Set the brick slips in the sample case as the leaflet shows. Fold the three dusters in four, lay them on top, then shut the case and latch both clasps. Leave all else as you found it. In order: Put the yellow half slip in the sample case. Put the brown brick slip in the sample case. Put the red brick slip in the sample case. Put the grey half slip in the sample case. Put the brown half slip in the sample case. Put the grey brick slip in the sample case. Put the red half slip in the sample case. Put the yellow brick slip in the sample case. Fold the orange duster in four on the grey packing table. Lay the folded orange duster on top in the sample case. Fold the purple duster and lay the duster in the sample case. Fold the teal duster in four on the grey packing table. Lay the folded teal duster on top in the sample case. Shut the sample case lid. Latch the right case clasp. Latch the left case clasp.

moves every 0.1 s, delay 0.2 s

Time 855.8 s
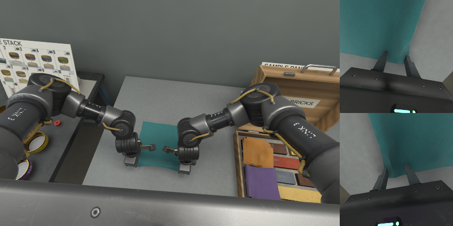C558 R515694297500600500512500599046e565593315 L460694304500600500488500401046e410591321 E504557

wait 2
R500496500 L500496500
R500491500 L500491501
R500485502501501500500 L500485504
R501482505 L500481506500500501500
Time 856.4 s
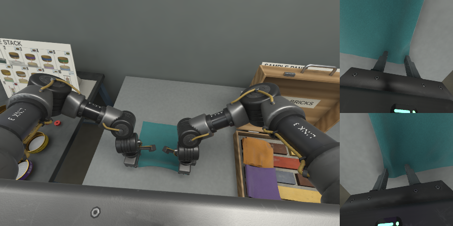C558 R515693297500600500512500599046e565593315 L460693303500600500487500401046e410590321 E504557

R502477510 L501477511
R502475515500500500497 L502476515
R503478522500500500497 L502478522
R503484525 L502484525500500500497
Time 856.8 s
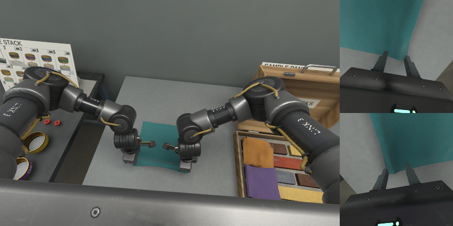C558 R515686299500600501513499599046e566588318 L460686306500600500488500401046e410585323 E504557

R503492526 L502492526
R503498525e503490504 L503498524e504491504
R503501521 L503501521
R502502517 L502502518
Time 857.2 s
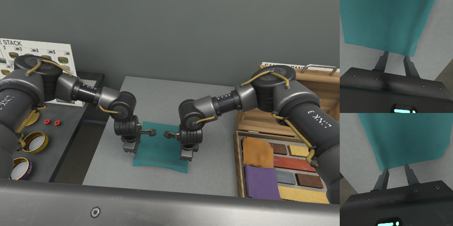C558 R516679308500600501513499599043e569581320 L461679315500600500488500401043e409579325 E504557

R501503512 L502503513
R501502508 L501502508
R501501505 L500501504
R500500502
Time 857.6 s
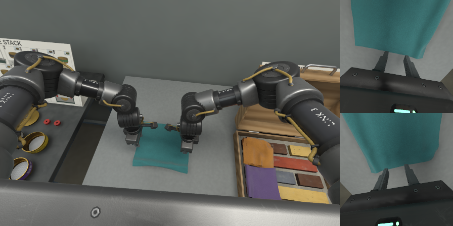C558 R517680316500600500513500599043e569579321 L462679323500600500488500401043e411577326 E504557

hold
hold
hold
R499505500 L501505499
R499510500 L501511499
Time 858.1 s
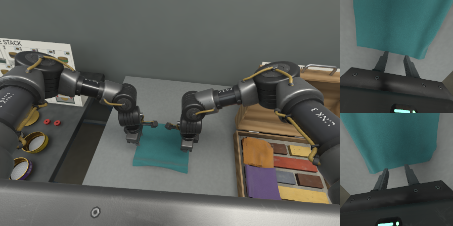C558 R517680317500600501513499599043e570579321 L462680324500600500488500401043e411577327 E504557

R499517500499500500500 L501517499
R498521501 L501520500
R499521500 L501521500
R500518500 L500519500
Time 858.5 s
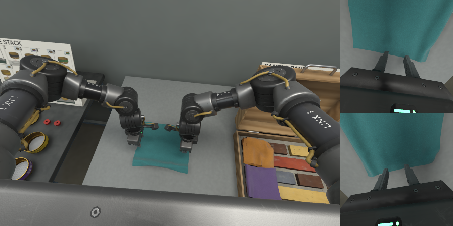C558 R517685317500600500513500599043e569582320 L462685324500600500488500401043e412580326 E504557

R500514499 L500514499
R500510500 L500509500
L500505500
hold
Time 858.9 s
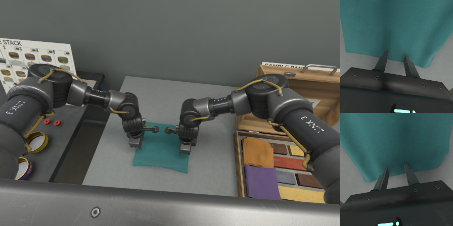C558 R516692317500600500513500599043e567587318 L462692324500600500487500401043e413585324 E504557

R500500500
L500500500
hold
R500500500500499500500
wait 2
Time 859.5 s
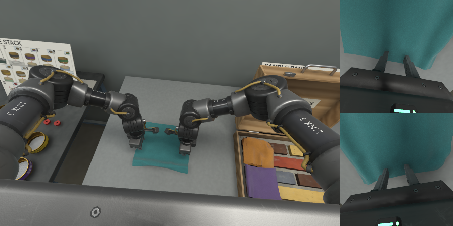C558 R517693317500600500513500599043e567588318 L462693324500600500488500401043e413586324 E504557

hold
R500501500 L500501500
R500502500 L500502500
R500503499 L500503500
R500503499 L500503500
hold
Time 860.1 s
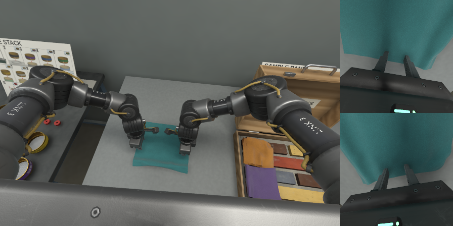C558 R517693317500600500512500599043e567589318 L462693324500600500488500401043e414586324 E504557

R500503500500500500495 L500503500500500500495
hold
hold
R500502500 L500502500
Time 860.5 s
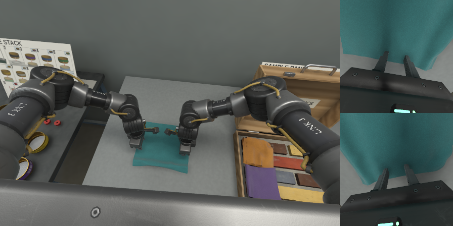C558 R516694317500600500512500599043e567589318 L462694324500600500488500401043e414587324 E504557

hold
hold
hold
hold
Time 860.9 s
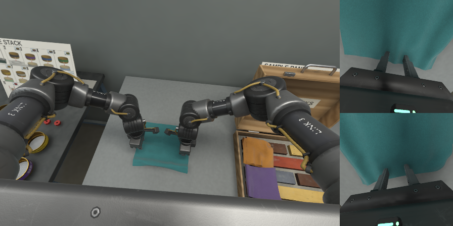C558 R516694317500600500512500599043e566589318 L462694324500600500488500401038e414587324 E504557

hold
R500503500
R500503500500500500496 L500503500500500500496
hold
R501502500 L500502500
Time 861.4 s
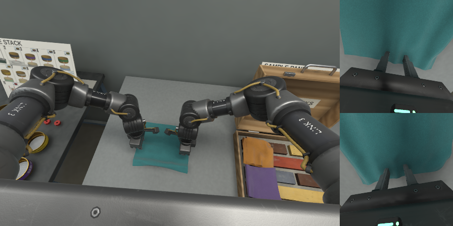C558 R516694317500600500512500599034e567589318 L462694324500600500488500401038e414587324 E504557

hold
R500503500500501500495 L500502500500501499496
hold
L500503500500500500500
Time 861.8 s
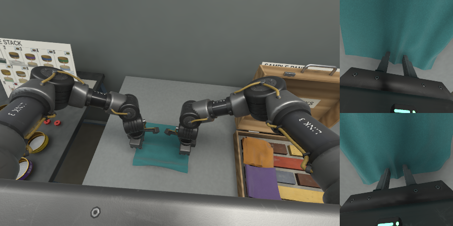C558 R516694317500600500512500599034e567589318 L462694324499600500488500401034e414587324 E504557

R500502500
R500502500499500500496 L500502500500500500495
hold
hold
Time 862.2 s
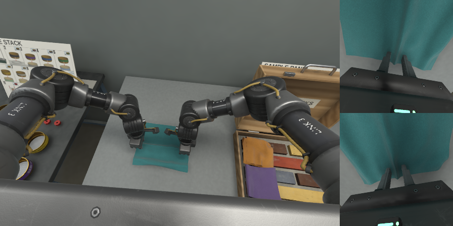C558 R516694317500600500513500599025e566589318 L462694324500600500487500401026e414587324 E504557

R500503500
R501503500500500501495 L500503500500500500496
hold
R501502500500500500500
L500502501
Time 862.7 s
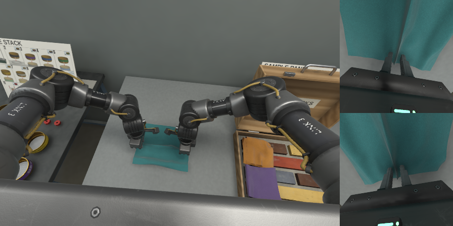C558 R516694317500600500513500599021e567589318 L463694324500600500487500401022e414587324 E504557

R500503500500500500496 L500502501499500500495
hold
hold
hold
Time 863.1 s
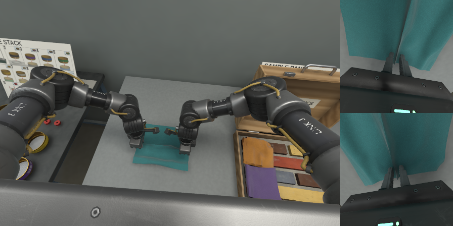C558 R516694317500600500513500599017e567589318 L463694324500600500487500401017e414587324 E504557

R500502500499500500495 L500503500500500500496
hold
R500503500500500500500
L499502500
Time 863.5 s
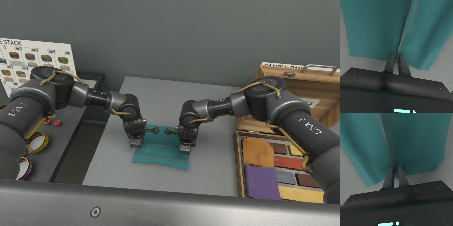C558 R516694317500600500513500599012e567589318 L463694324499600500487500401013e414587324 E504557

R501502500500500500497 L499502500500500500496
hold
R500503500
L500503500
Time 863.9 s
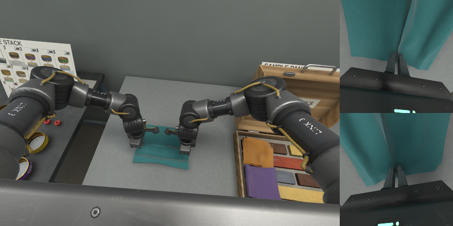C558 R516694317500600500513500599009e567589318 L462694324499600500487500401009e414587324 E504557

R500503500500500500497 L500503500500500500497
R500502500
R501502500500500500504 L500502500500500499504
R501503500
R501503500500500500495 L500503500500500500495
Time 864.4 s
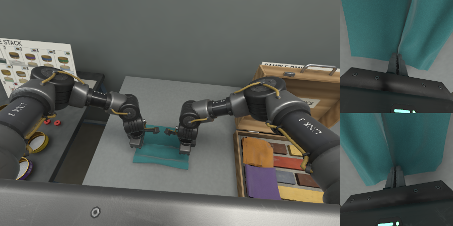C558 R516694317500600500513500599003e566589318 L462694324499600500487500401003e414587324 E504557

hold
L500502500
R500502500
hold
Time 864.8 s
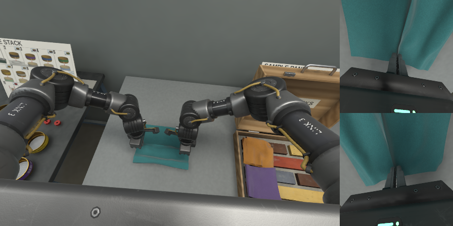C558 R517694317500600500512500599003e567589318 L463694324500600500487500401002e414587324 E504557

R500503500 L500503500
hold
L500502500
R500502500
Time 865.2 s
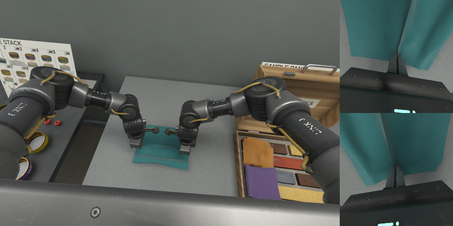C558 R516694317500600500512500599002e567589318 L463694324500600500487500401002e414587324 E504557

hold
L500503500
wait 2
R500499500 L500499500
R500494500 L499494500
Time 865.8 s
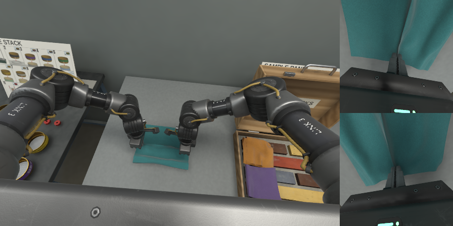C558 R516694317500600500512500599002e566589318 L462694324500600500487500401002e414587324 E504557

R501487500 L499487500499499500500
R501481500 L500481500
R500476500 L500476500
R500473500499500500500 L500473500500500499500
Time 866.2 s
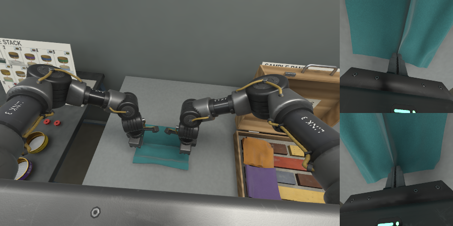C558 R517690317500600500512500599002e568588318 L462690324500600500488500401002e413585324 E504557

R500471501 L500471501
R500471501499501500500 L500471501
R501471502500501500500e503478507 L500471503e498477506
R501471503500501500500 L501471505500501501500
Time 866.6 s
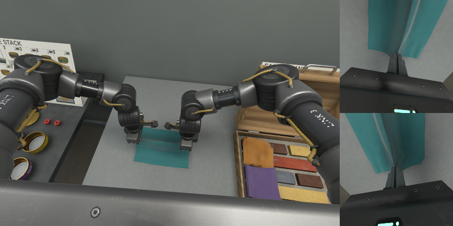C558 R517679317500600500513500599002e570581320 L462679324501600500488500401002e410579326 E504557

R501472504500502500500 L502472507500502501500
R502473506 L502473510500503500500
R502476509500503500500 L503476515499504500500
R503481512499505500500 L504481520499504500500
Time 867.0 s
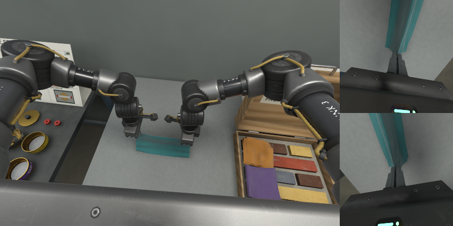C558 R517667319500600500515500599002e571573323 L463667327500600500486500401002e409570328 E504557

R504486513499506500500 L507486525500505500500
R506491515500506500500 L509491526500506500500
R507494514500507500500 L511494527501507500500
R508495514500508500500 L512495527501508500500
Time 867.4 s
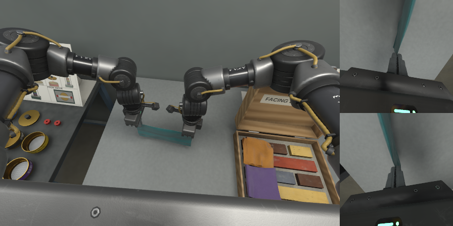C558 R518660324500600499521501598002e574567324 L465660335501600499479499402002e411563330 E504557

R508496513500507500500 L513495526500508500500
R508497514500507500500 L513496527500507500500e522493505
R508498514500507500500 L513498527501507500500e521493504
R508498514501508500500 L513498527501508500500
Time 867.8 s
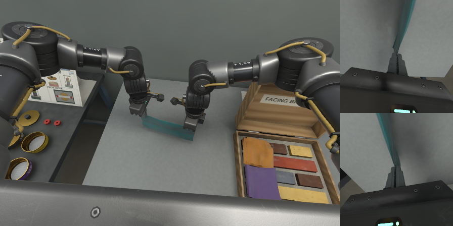C558 R521658329500600499531501595002e576565324 L470658346500600499469499405002e417561331 E504557

R508499512501507500500 L512499524500507500500
R507499510500506500500 L510499521500506500500
R505499508500505500500 L508500517501505500500
R504499507500504500500 L507499514501504500500
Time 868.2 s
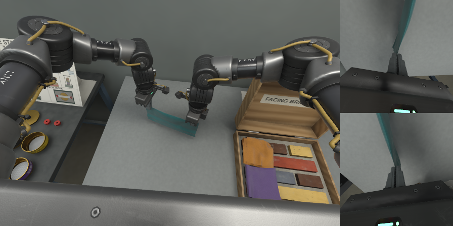C558 R525657335499600500541500591002e579564324 L474657357500600499460499408002e426559333 E504557

R503500506500503500500 L505499510500503500500
R502500504500502500500 L504499507500502500500
L502500504
hold
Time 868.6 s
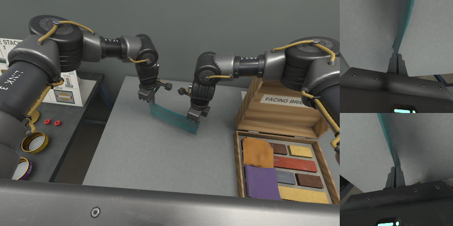C558 R526657338499600499545501589002e580564324 L477657362500600499455499411002e432558333 E504557

hold
hold
hold
hold
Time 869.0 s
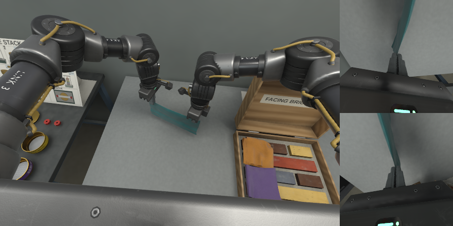C558 R526657338499600500546501589002e580564324 L477657363500600499455500411002e433559333 E504557

hold
hold
hold
hold
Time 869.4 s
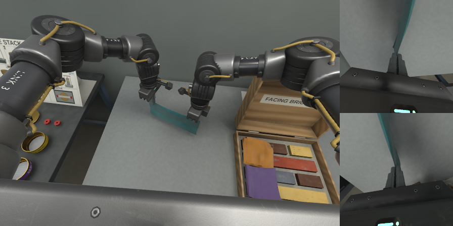C558 R526657338499600500546501589002e580564324 L477657363500600499455500411002e433559333 E504557

hold
R500502498 L500502498
R499505496500501499500 L499505497500501500500
R497508494 L498508494
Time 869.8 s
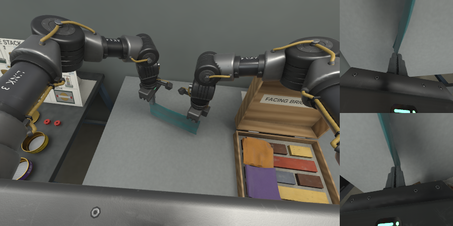C558 R526657338499600500546501589002e580564324 L477657363500600499455500411002e433559333 E504557

R495510492e494505500 L496510491
R493512489 L494512488
R492513485 L493513486
R491513483 L492513483
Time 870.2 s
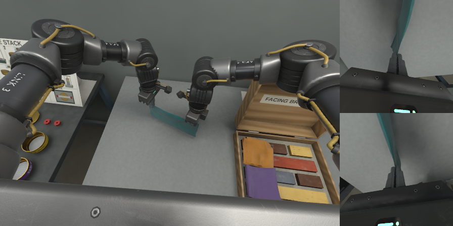C558 R525661335500600500547500589002e578566324 L476661360500600500454500411002e431561333 E504557

R491512483 L491512483
R491512483 L491512483
R492513484 L491512483
R492514484 L492514484
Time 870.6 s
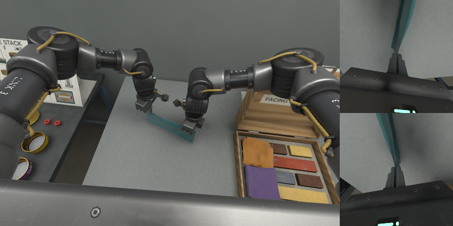C558 R521666328500600500547500589002e576570323 L473666354500600500454500411002e427564332 E504557

R492515485 L492515485
R492515485 L492516485
R493516486 L492515486e492508497
R493516486 L493516485e493508497
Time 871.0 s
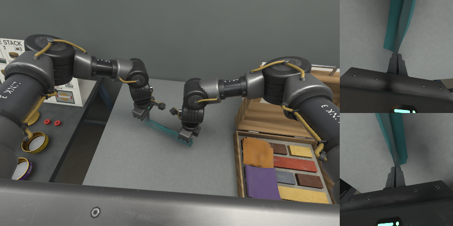C558 R518672322500600500546500589002e573576322 L470672347500600500454500411002e422568331 E504557

R493516486 L493515486
R492515486 L493516486
R492515485 L492516486
R492515485e490511496 L492516485
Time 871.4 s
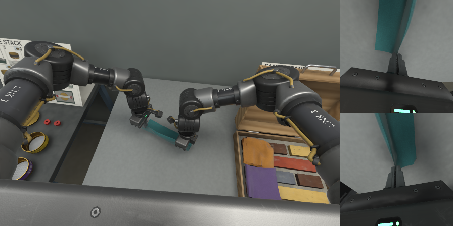C558 R515678316500600500546500589002e570582320 L467678341500600500454500411002e419572330 E504557

R493515486501500500500 L493515486
R494513489 L494512488
R495510491500500500510 L495509491501500500510
R496507493500500500507 L496507492500500500507
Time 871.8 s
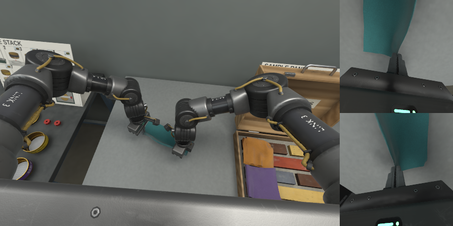C558 R513684311500600500546500589002e566587318 L464684336500600499454500411002e417577328 E504557

R497506492500500500518 L496506493500500500516
R497504492 L496504493
R497502493500500500524 L497502493500500500524
R497500494 L497501494
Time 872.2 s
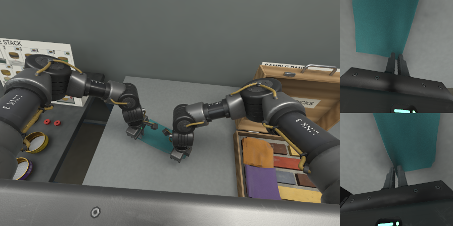C558 R511688307500600500546500589010e564590317 L462688332500600500454500411009e415579327 E504557

R497500494500500500513 L497500495500500500517
R497500495 L498500495
R498500497 L498500496
R499500498
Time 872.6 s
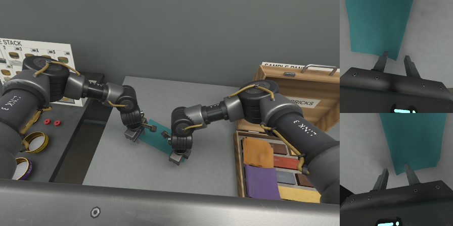C558 R509688305500600500546500589045e562591316 L461688330500600500454500411045e413580326 E504557

hold
hold
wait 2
R502496503500498500500 L500496499500498500500
R504491507500495500503 L500491499500496500503
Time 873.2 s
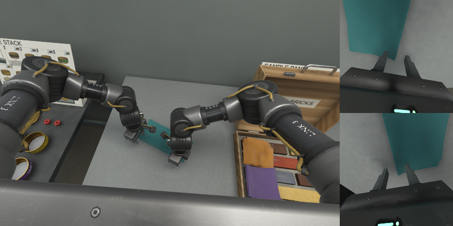C558 R509688304500600500546500589045e562591316 L460688329500600500454500411045e412580326 E504557

R506486512500492500500 L500486498500493500500
R507484515500490500505 L501484497500490500505
R506484520500486500500 L502484495500486500500e496491502
R505487524500483501500 L503487494500483499500e497494501
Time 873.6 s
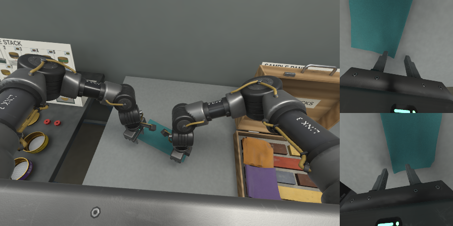C558 R511684308500600500539500592050e563588318 L460684329500600500461500408050e411579326 E504557

R503490526500482502500 L504490492500482499500
R501492526500482502505 L506492491500482498505
R499493526500483503500e503485505 L509493490500482497500
R499494524500483503500e502485505 L509495490500482497500
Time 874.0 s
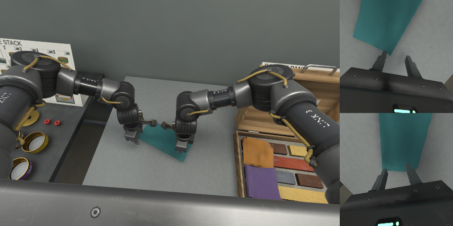C558 R512679317499600500516500599055e566581320 L462679326502600500484501401055e409576326 E504557

R498495523500482503500 L511496490499483497500
R498496521500482503505 L512496492499483497505
R497497518500482503500 L512497494500482497500
R496498516500482502503 L512499496500482498503
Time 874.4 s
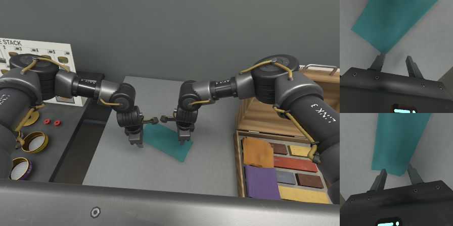C558 R512677327495600499491501600060e567575322 L466677322506600501509500400060e408578325 E504557

R495500514500482502500 L512500497500482498500
R494501513500482502503 L513500498500482499503
R493502512500483501500 L514501498501482499500
R491502511499483501503 L516503499501482499503e514506501
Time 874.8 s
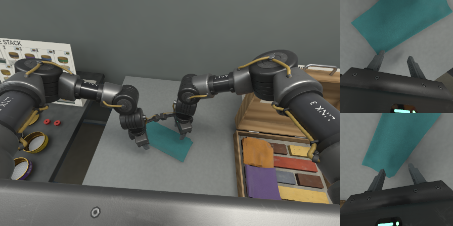C558 R510676334492600497466500594066e565573323 L471676321508600503534500406066e410580325 E504557

R490503510499482501500 L516503499501483498500e514506500
R489503510499482502500 L516503500502483498500e513507500
R488504509499482502500 L515505500502482498500
R488505507498483502504 L515506499502482498504
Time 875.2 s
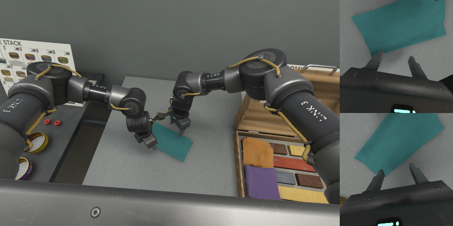C558 R506678338492599493443501582069e558572323 L477677320509599506557500418069e415583325 E504557

R489506504498482502500 L515506499501482498500
R490507502499483502500e483509495 L513507500501483498500
R491510501499484502500e485513493 L510509500501484498500
R491513500499485502500e483516492 L508511500502486499500
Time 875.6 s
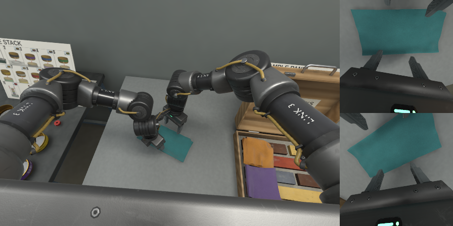C558 R501680341491599488424501565073e550573322 L483680320509599511576500435073e420588324 E504557

R494516500500488501500e483518491 L506515500502488499500
R495518499500491500503e482519489 L505518500501491499500
R497518499500495500500e485519489 L503519500500495500500
R499516500e488519490 L501517500500498500500
